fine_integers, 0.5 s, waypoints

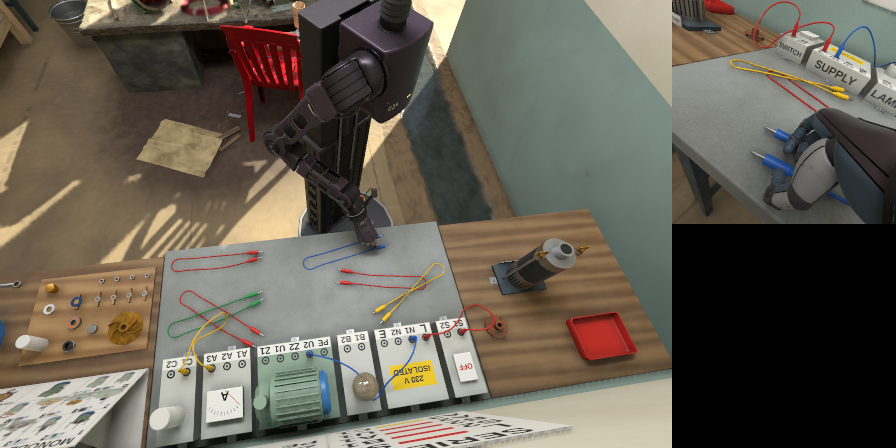R 268 -174 8, 15 33 -93, 91 -42 0, 12, tips 14 21 90, 14 55 92, 5 36 62, -8 34 55, -18 33 50. Base. Camera 495 -618 1026, -31 33 -89, 68 73 3
26758,-17357,789,-24471,-15637,-4650,1184,1421,2137,9010,1443,5537,9152,525,3627,6223,-813,3358,5513,-1766,3285,4971,0,0,0

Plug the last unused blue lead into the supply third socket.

26825,-17199,-259,-24556,-15708,-4581,1089,1414,1807,9007,1539,4604,9160,526,3648,6150,-819,3445,5444,-1745,3278,4975,12,16,1
